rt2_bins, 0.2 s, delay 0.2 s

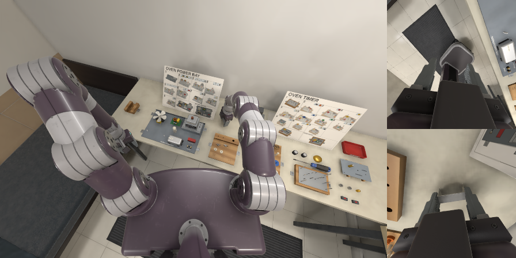R 575 -232 33, 0 0 -100, 97 23 0, 54. L 311 330 207, 0 1 -100, 47 -88 -1, 62. Base. Camera 22 -11 908, 49 0 -87, -1 -100 -1

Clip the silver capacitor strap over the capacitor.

0 128 128 132 128 128 128 134 127 127 128 128 128 128 86 128 128 128
